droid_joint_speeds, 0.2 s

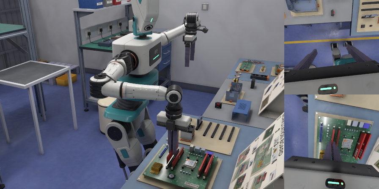R joints 96 85 -98 97 -90 88 -73, 393 -505 67, 1 1 -100, 100 -9 0, 5. L joints 114 45 -77 123 -59 105 -96, 308 163 258, 0 0 -100, 0 -100 0, 128. Torso joints 365. Base. Camera 643 -1477 756, -34 85 -40, 93 36 -2

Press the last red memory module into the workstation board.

[-0.03, 0.00, -0.01, 0.00, -0.01, -0.04, 0.00, 1.00, 0.00, 0.00, 0.00, 0.00, 0.00, 0.00, 0.00, 0.00, 0.000, 0.000, 0.000, 0.00]
